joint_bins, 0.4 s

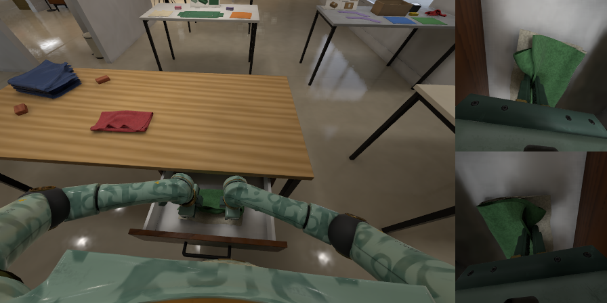R joints 36 10 -77 84 60 -93 6, 336 16 746, 4 9 -99, -100 -5 -5, 8. L joints 40 39 -84 102 63 -79 2, 331 151 748, 5 -10 -99, 100 1 5, 7. Torso joints 392. Base. Camera 122 6 1420, 60 5 -80, 8 -100 0

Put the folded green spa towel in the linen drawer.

125 127 126 123 123 135 127 111 124 126 127 123 123 133 126 109 128 128 128 128
